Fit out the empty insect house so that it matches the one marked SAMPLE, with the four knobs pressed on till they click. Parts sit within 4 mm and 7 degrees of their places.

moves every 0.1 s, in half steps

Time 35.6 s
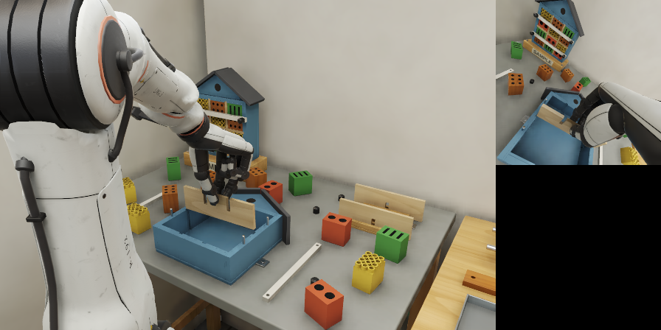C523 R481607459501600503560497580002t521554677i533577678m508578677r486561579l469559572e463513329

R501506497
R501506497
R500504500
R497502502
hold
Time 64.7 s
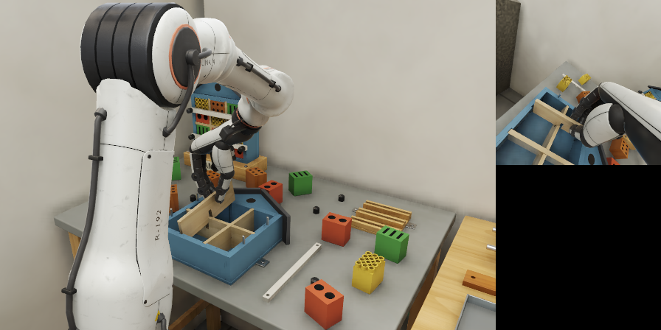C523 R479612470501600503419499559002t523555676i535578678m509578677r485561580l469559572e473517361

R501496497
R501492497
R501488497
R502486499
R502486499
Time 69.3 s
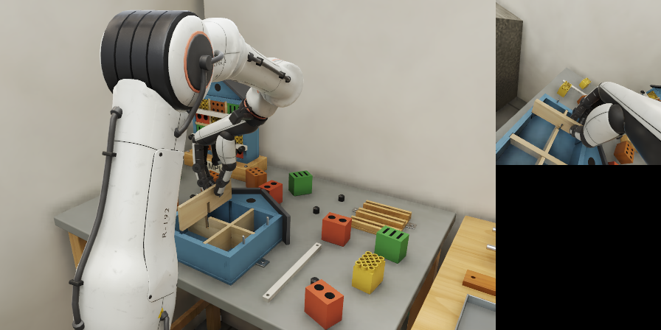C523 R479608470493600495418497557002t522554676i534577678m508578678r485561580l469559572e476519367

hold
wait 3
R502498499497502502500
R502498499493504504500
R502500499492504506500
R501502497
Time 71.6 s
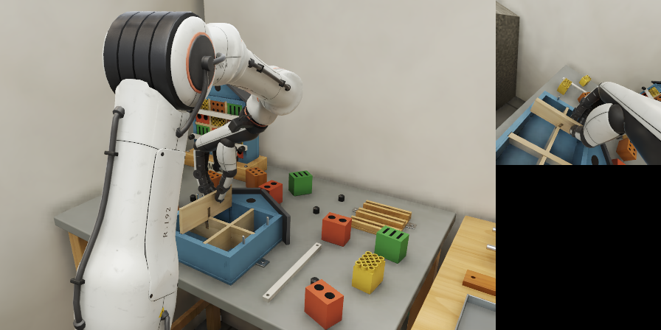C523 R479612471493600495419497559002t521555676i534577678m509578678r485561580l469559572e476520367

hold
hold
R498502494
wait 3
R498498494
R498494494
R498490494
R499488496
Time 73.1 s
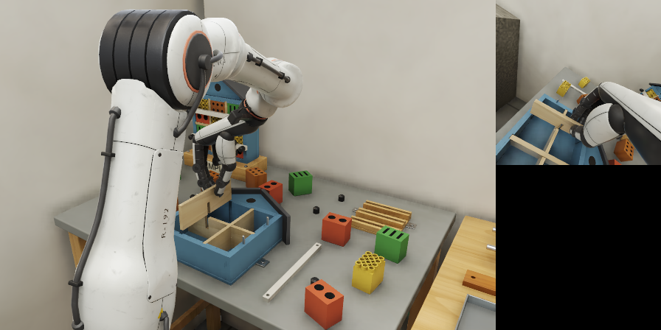C523 R479608470493600495419497559002t521555676i534577678m509578678r485561580l469559572e476519366

hold
hold
hold
R499498496503500501500
R499498496506502498500
R499498496508502497500
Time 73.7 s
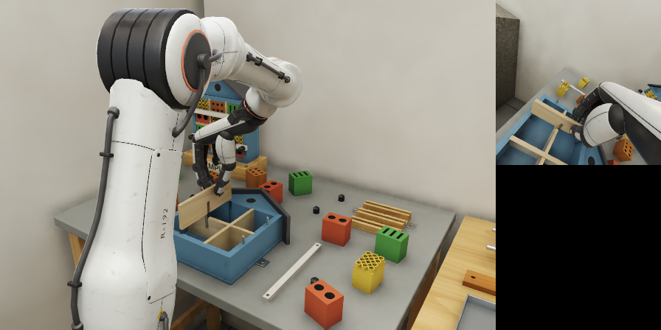C523 R479608470493600497419497559002t522554676i534577678m509578678r485561580l469559572e475519365

R499498496508502497500
R498500494506502498500
R498498494506502498500
R499498496
R501500497
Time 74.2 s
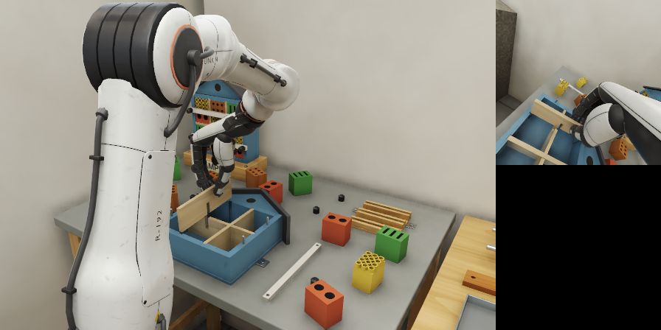C523 R478608470495600502420495560002t522554676i534577678m509578678r485561580l469559572e474517361

hold
hold
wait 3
R501496497
R501492497
R501492497
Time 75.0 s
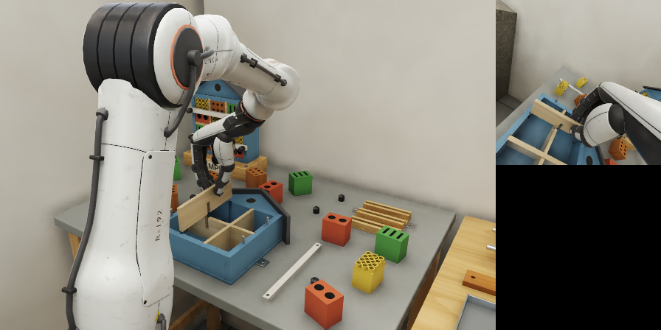C523 R478607470495600502420495560002t522554676i534577678m509578678r485561580l469559572e474517361

R501494497
hold
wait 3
R501500497498502501500
R502500499497502502500
R502500499497500502500
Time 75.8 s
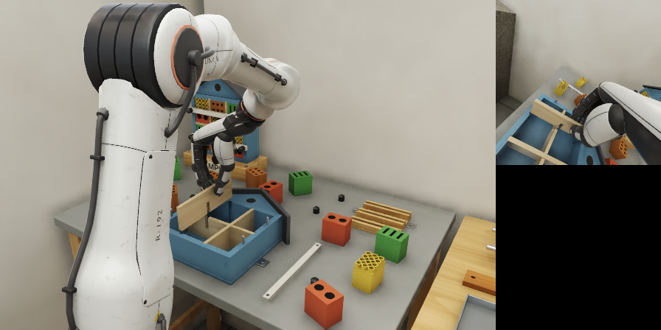C523 R478607470495600501421495561002t522554676i534577678m509578678r485561580l469559572e474517362

R502500499497500502500
hold
R502498499498500501500
R501500497
hold
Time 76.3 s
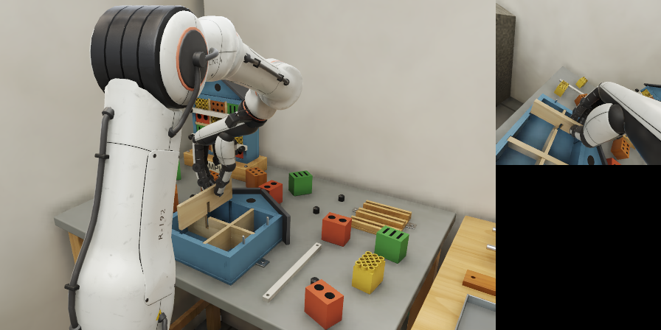C523 R479608470493600499421495561002t522554676i534577678m509578678r485561580l469559572e475518363

hold
hold
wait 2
R501496497498500501500
R502496499493500504500
R503500501492500506500
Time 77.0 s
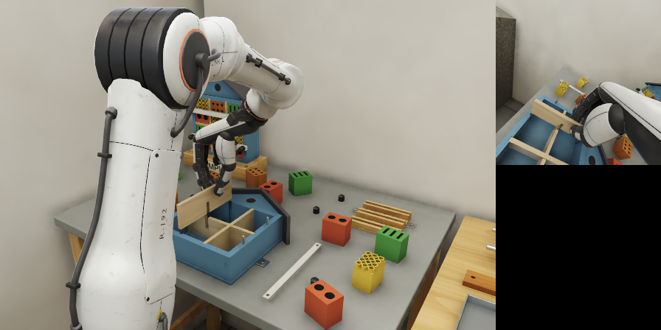C523 R479608470491600496421496561002t522554676i534577678m509578678r485561580l469559572e475518364

R500504500
R499502498
R499504496
R501506497
R501506497
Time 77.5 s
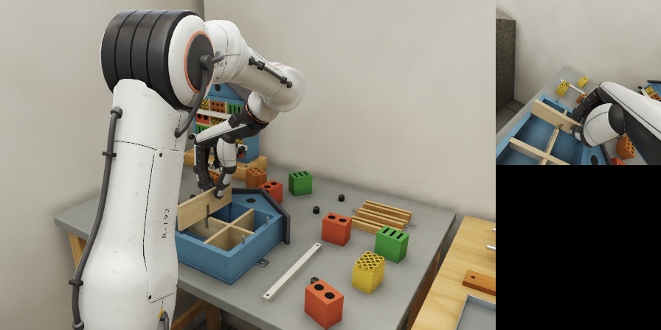C523 R479610470491599494421496561002t522554676i534577678m509578678r485561580l469559572e476519366

R502504499
R503502501t505526490m499487493
R503500501502500499500
R502500499503500498500
R499500496505500497500
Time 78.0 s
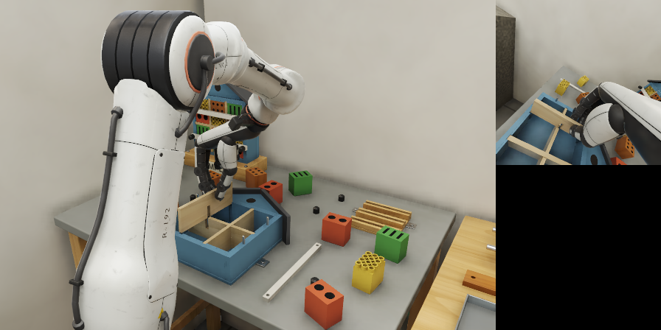C523 R479611471492600496421496561002t522554676i534577678m510578678r485561580l469559572e476519367

R498502494505500497500
R498506494505500497500
R498506494
R499504496
hold
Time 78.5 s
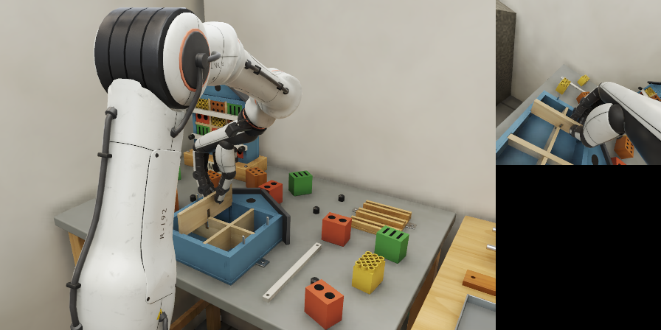C523 R479613470494600498421496561002t522554676i534577678m510578678r485561580l469559572e475518365

hold
hold
R501500497
R499504498
R499506498
R501508497
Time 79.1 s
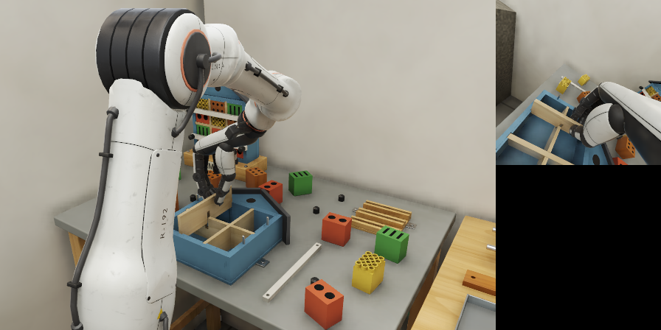C523 R478614471493600498421496561002t522554676i534577678m510578678r485561580l469559572e475519365

R501508497
R501510497
R501508497
R501508497
R501508497
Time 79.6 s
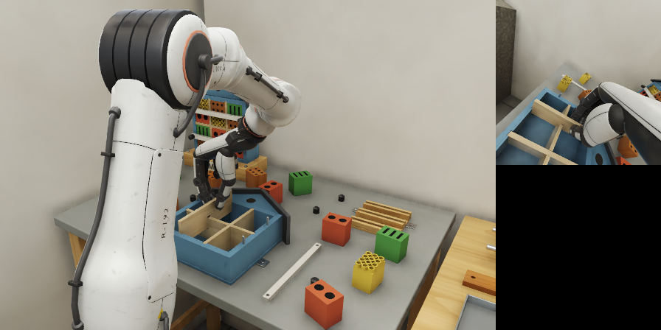C523 R479617470493600498421496561002t522554676i534577678m510578678r485561580l469559572e476519366

R501510497
R501510497
R501510497
R499510496
R499508496
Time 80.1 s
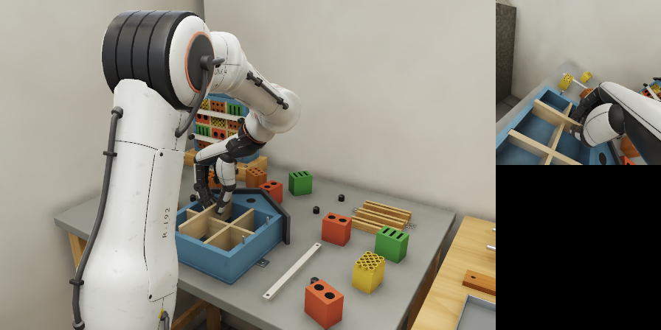C523 R479620470493600498421496561002t522554676i534577678m510578678r485561580l469559572e476519367

R501508497
R501508497
R501510497
R501508497
R501508497
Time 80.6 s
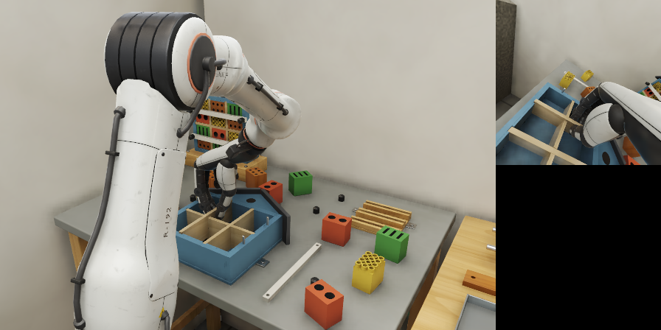C523 R479623470493600498421496561002t522554676i534577678m510578678r485561580l469559572e476520368

R501508497
R501506497
R501502497
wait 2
Rt502513496i498493498m499493497
R501496497t500499500i500499500m500499500
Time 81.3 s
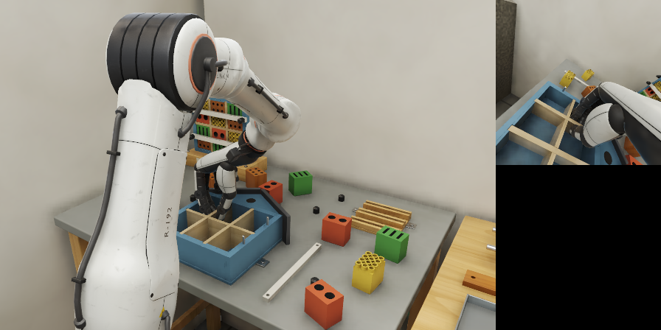C523 R479625470493600498421496561003t522554677i534578678m510578678r485561580l469559572e477520368

Ri500501500m500501500
R501492497t500499500i500501500m500502500
R501478497t500499499i500502499m500502499
R502460496t500498499i500503499m500503499
R515444490t500492500i500511500m500508500r500499502l501498504
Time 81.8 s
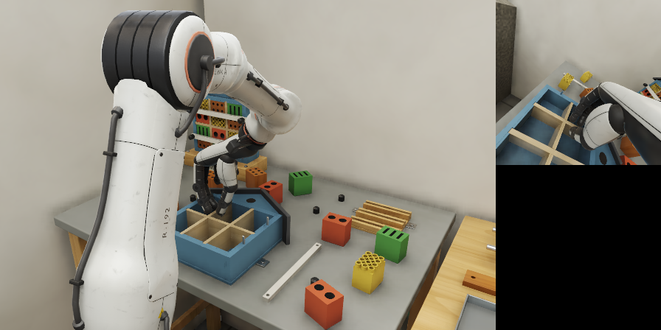C523 R479619470494600499421496561009t522551676i535581678m510582678r485560580l469559572e476519367

R533440480499502498500t500487500i499514500m500513500r500497509l500498504
R560450464498502497500t500484500i499517500m499516500r500499507l501497508
R585464447498502494500t500483500i499516500m499517500r500499504l500499505
R600478440497502495500t499484500i500515500m499516500r500500503l501500504
R601486439496502493500m500510500r500500503l501500502
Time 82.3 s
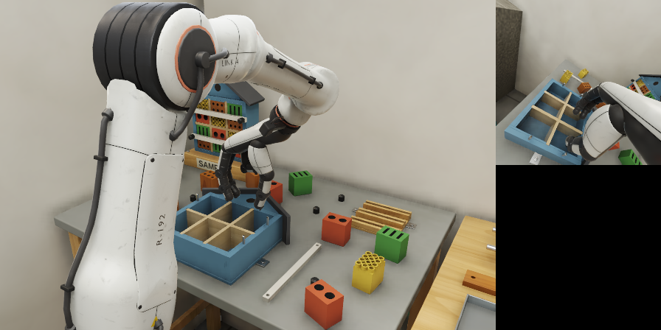C523 R499609458497600498422499563058t521527676i534606678m509607678r486558588l469557581e477517359

R604494440496500493500i500505500r500500503l501500502
R603496438496500493500r500500503l500500502
R603500438493502493500r500500503l500500502
R603500438493502493500
R602502441496502493500r500499502l501499501
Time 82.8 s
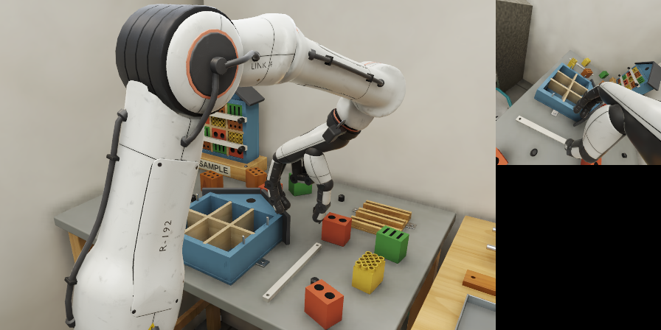C523 R527608442502600496423504564064t521523676i534609678m509609678r486558593l469556584e483518357

R604506440496502493500l501499501
R601510439494502492500
R600516440494502492500
R590524447496502493500
R574534455494502494500
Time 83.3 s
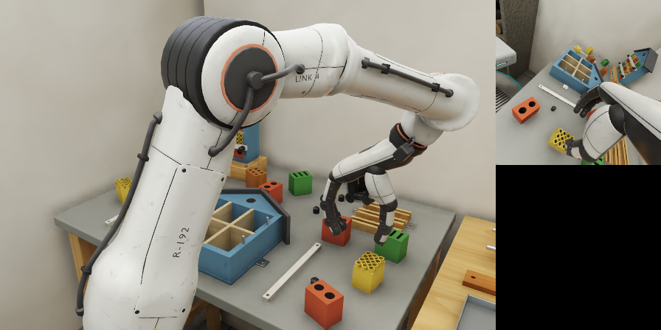C523 R551611427507600494425509565064t521523676i533609678m509609678r486557594l470555584e493521357

R544538473
R518536488
R504524495
R499512498
hold
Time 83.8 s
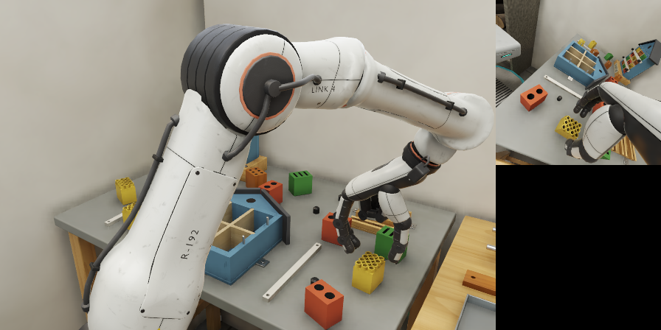C523 R558619424508599492425512565064t521523676i534609678m509609678r486557594l470555584e498523358

R499500498
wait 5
R497498499
hold
hold
hold
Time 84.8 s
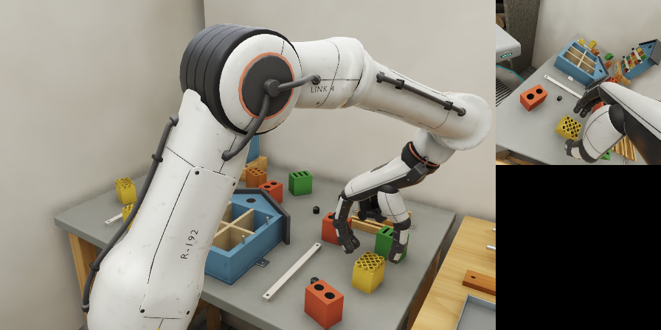C523 R558619424508599491425512565064t521523676i534609678m509609678r486557594l470555584e497523358

R497510499502498499500t500505500i500495500m500495500
R497522502
R497532502m500495500
R497532499t500504500i500496500m500495500
R498524497i500496500m500495500
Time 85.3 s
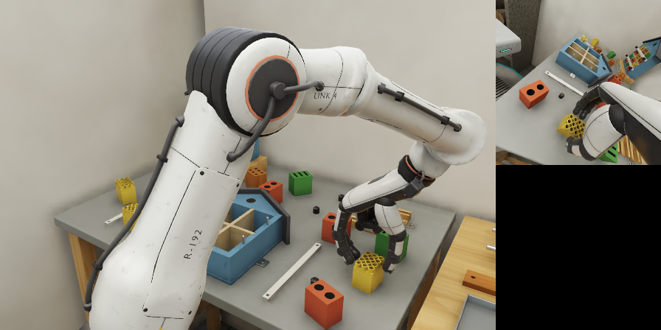C523 R557626424509599492425512565053t521528676i533603678m509603678r486557594l470555584e499524359

R499514498t500503500i500496500m500495500
Rt500503500i500496500m500495500
Rt500503500i500496500m500495500
Rt500504500i500496500m500495500
Rt500504500i500496500m500495500
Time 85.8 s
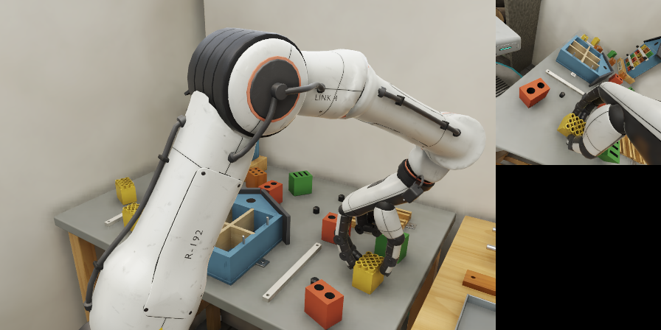C523 R557628424509599492425512565040t521534676i533596678m509594678r486557594l470555584e499524359

Rt500504500i500496500m500495500
Rt500499500i500496500m500501500
Ri500499500m500501500
Rt500506499i500499500m500497499r500500499l500500499
R499496498t501513498i499497499m500493498r500500496l501501497
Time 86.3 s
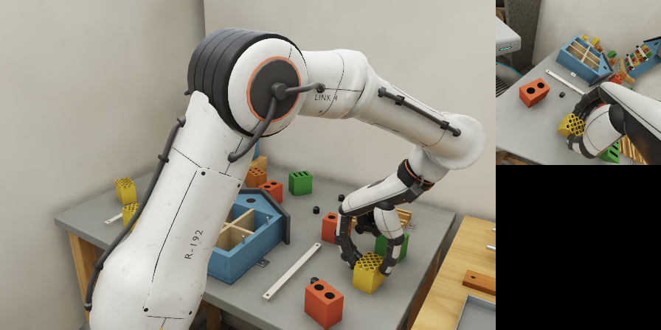C523 R557628424509599492425512565038t521534676i534594678m509593678r486557593l470555584e499524359

R499482498t501517497i499494498m500492497l501501496
R497464499r500500496l501501496
R489440502500504500500i499493498m499491497r500500496l501501496
R480422509500512500500r500501496
R460416522500524500500r500501496l500501497
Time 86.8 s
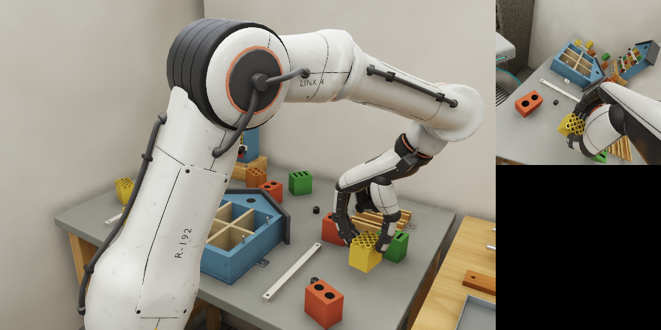C523 R554613426509599492429512570036t521536676i533593678m509592678r486558586l470557578e494521357

R439424534498536501500r500501496l500501497
R420440542498546501500
R411456548500552500500r500501496l500501497
R408472550502552499500
R408482550504552499500
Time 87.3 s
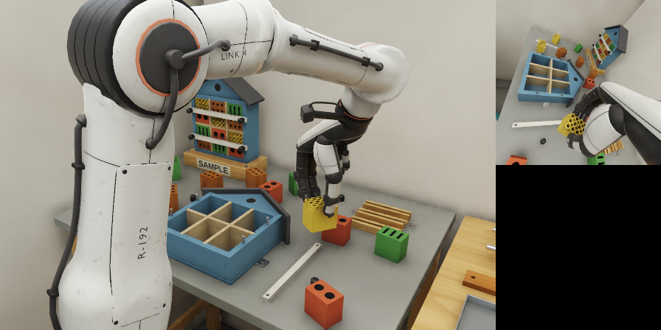C523 R531601439503599487468513594036t521536676i533593678m509592678r486559581l469559574e475515348

R412490545504550499500r499502498l500501498
R418494543503548501500
R424498541503544501500
R428500539503542498500
R430500535503540498500
